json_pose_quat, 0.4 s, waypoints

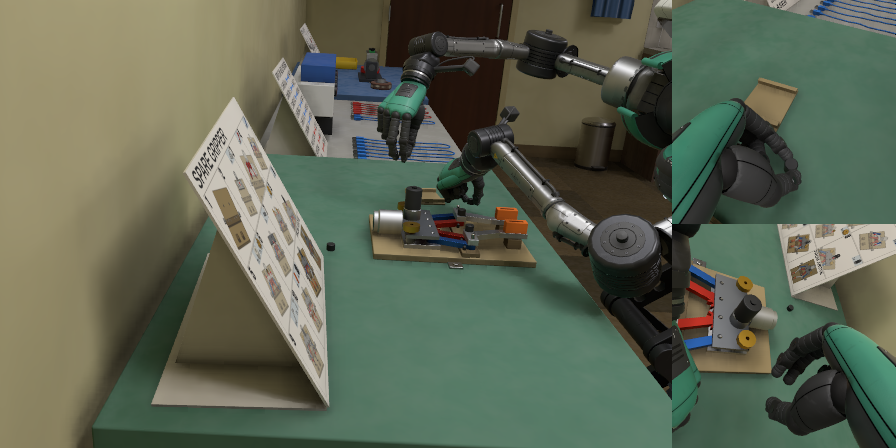R 601 -150 128, 0 -2 -100, 49 87 -1, 20, tips 15 29 124, 23 64 125, 6 65 125, -10 40 66, -22 39 60. L 453 -182 31, -41 -39 -83, -74 67 5, 3, tips 15 -33 124, 16 -58 125, 6 -44 68, -10 -41 60, -21 -40 54. Base. Camera 745 1142 446, -1 -94 -35, -100 -1 5
{"right": {"position": [0.601, -0.150, 0.128], "rotation": [0.004, 0.255, 0.967, -0.008], "gripper": 0.020, "thumb": [0.015, 0.029, 0.124], "index": [0.023, 0.064, 0.125], "middle": [0.006, 0.065, 0.125], "ring": [-0.010, 0.040, 0.066], "little": [-0.022, 0.039, 0.060]}, "left": {"position": [0.453, -0.182, 0.031], "rotation": [0.279, 0.396, -0.870, 0.096], "gripper": 0.003, "thumb": [0.015, -0.033, 0.124], "index": [0.016, -0.058, 0.125], "middle": [0.006, -0.044, 0.068], "ring": [-0.010, -0.041, 0.060], "little": [-0.021, -0.040, 0.054]}, "base": [0.000, 0.000, 0.000]}

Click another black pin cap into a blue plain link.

{"right": {"position": [0.600, -0.149, 0.129], "little": [-0.021, 0.039, 0.060]}, "left": {"position": [0.453, -0.181, 0.025], "rotation": [0.278, 0.396, -0.870, 0.096], "gripper": 0.000, "thumb": [0.014, -0.037, 0.123], "index": [0.016, -0.054, 0.124], "middle": [0.006, -0.044, 0.067], "little": [-0.021, -0.040, 0.055]}}
